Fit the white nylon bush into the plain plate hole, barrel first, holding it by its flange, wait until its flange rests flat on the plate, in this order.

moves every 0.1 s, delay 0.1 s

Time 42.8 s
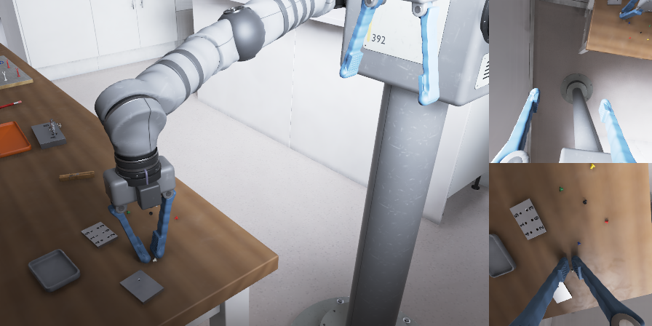C530 R459628397500600500586500551006e497554471 L551558408500600500438500579124e616511360

R500489500
R500492500
hold
hold
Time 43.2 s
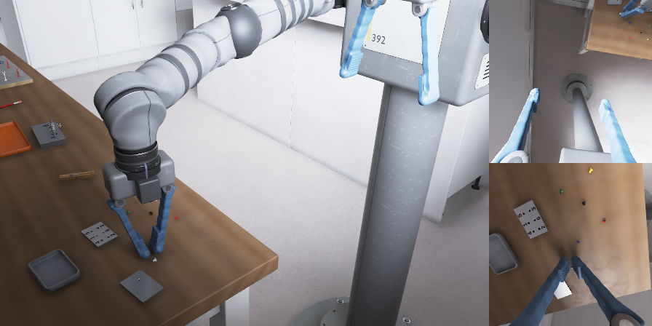C530 R459625397500600500586500551006e496553472 L551558408500600500438500579124e616511360

hold
R503498493500500500518
R505497491
R506497491
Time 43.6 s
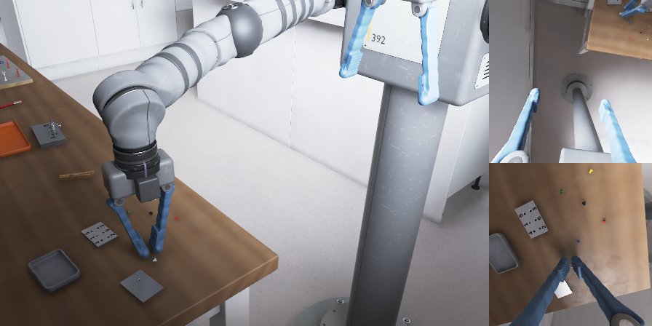C530 R459625397500600500586500551006e496552472 L551558408500600500439500579124e616511360

hold
hold
hold
hold
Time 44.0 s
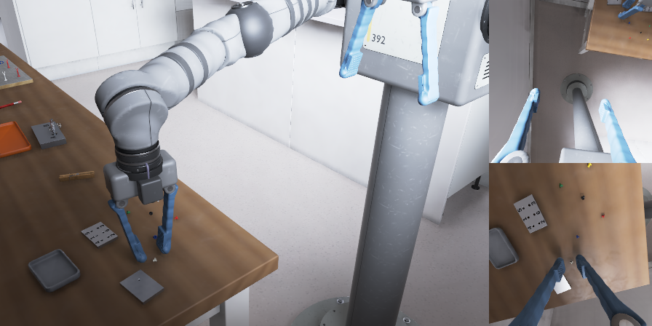C530 R461625395500600500586500551024e501551468 L551558408500600500438500579124e616511360

hold
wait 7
R500500501501494500476e514497490
R499499501501489501500
R499499501502480502500e512497492
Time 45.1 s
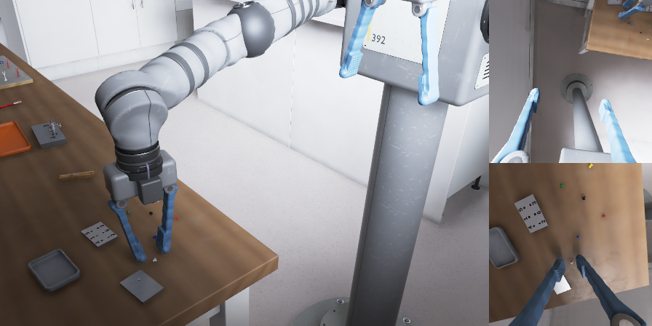C530 R460625395500600500584500554024e502551467 L551558408500600500438500579124e616511360

R498499502502482502500e506498496
hold
hold
R499500500
